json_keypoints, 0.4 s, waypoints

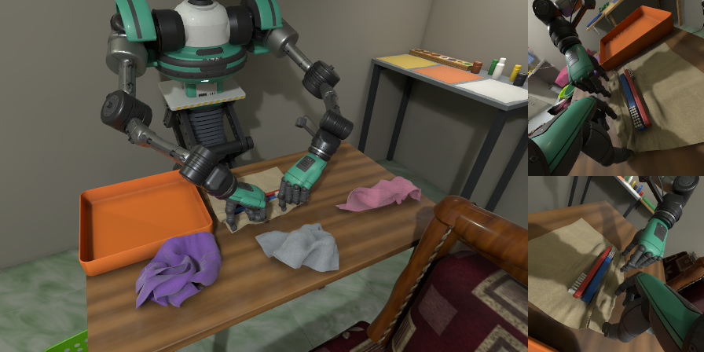R 613 -103 15, 1 -1 -100, 2 100 -1, 36, tips 15 11 124, 15 82 125, 6 44 74, -10 40 66, -22 40 59. L 598 37 16, -1 0 -100, -19 98 0, 36, tips 15 -11 124, 15 -82 125, 7 -43 74, -10 -40 66, -21 -39 60. Base. Camera 1140 -333 541, -73 38 -56, 46 89 1
{"right": {"points": [611.6, -101.9, 135.0, 612.0, -131.5, 15.3, 613.0, -75.1, 14.7], "thumb": [14.9, 11.3, 124.3], "index": [15.1, 81.9, 125.3], "middle": [5.8, 43.7, 74.4], "ring": [-10.2, 40.5, 66.1], "little": [-21.6, 39.5, 59.2]}, "left": {"points": [598.9, 37.5, 135.8, 592.7, 64.8, 15.8, 603.3, 9.3, 15.9], "thumb": [14.8, -11.3, 124.4], "index": [15.1, -82.2, 125.4], "middle": [6.5, -43.4, 74.3], "ring": [-9.8, -40.3, 66.1], "little": [-21.2, -38.6, 59.5]}, "base": [0.0, 0.0, 0.000]}

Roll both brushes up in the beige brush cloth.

{"right": {"points": [611.9, -101.8, 133.5, 612.4, -129.6, 13.9, 613.3, -77.0, 13.2], "thumb": [15.0, 15.7, 124.3], "index": [15.1, 77.8, 125.2], "middle": [5.8, 43.6, 73.4], "ring": [-10.2, 40.6, 65.4], "little": [-21.4, 39.5, 59.2]}, "left": {"points": [599.3, 37.4, 133.4, 593.5, 62.3, 13.3, 603.2, 11.5, 13.4], "thumb": [14.8, -16.3, 124.4], "index": [15.1, -77.7, 125.4], "middle": [6.5, -43.3, 73.3], "ring": [-10.0, -40.7, 65.9], "little": [-20.9, -38.6, 59.6]}}
